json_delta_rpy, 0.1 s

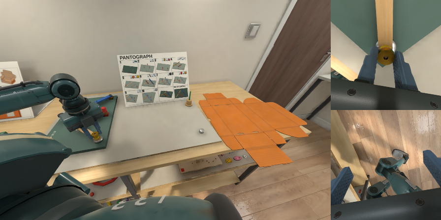R 248 -431 112, 0 0 -100, -84 -55 0, 110. L 258 411 72, 0 0 -100, 94 -33 0, 25. Base. Camera 108 34 424, 72 31 -63, 40 -92 0

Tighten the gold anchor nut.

{"left": {"position": {"x": 0.8, "y": 0.3, "z": 0.1}, "rotation": {"roll": 0.0, "pitch": 0.0, "yaw": -12.3}, "grip": 0.14}}
